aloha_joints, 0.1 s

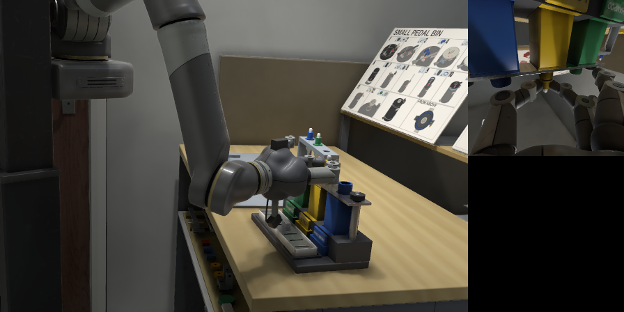R joints 97 70 8 92 52 101 77, 331 -537 986, 100 0 0, 0 100 0, 9, tips 0 -17 175, 30 95 176, 0 15 177, -30 102 174. Torso joints 867. Base. Camera -450 -1146 1234, 64 73 -24, 76 -65 6
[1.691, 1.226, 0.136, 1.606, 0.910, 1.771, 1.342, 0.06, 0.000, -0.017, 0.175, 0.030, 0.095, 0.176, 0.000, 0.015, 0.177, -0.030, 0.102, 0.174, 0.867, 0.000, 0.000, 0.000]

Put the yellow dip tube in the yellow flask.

[1.691, 1.226, 0.136, 1.606, 0.910, 1.772, 1.343, 0.00, 0.000, -0.014, 0.174, 0.030, 0.094, 0.176, 0.000, 0.010, 0.175, -0.030, 0.104, 0.173, 0.867, 0.000, 0.000, 0.000]
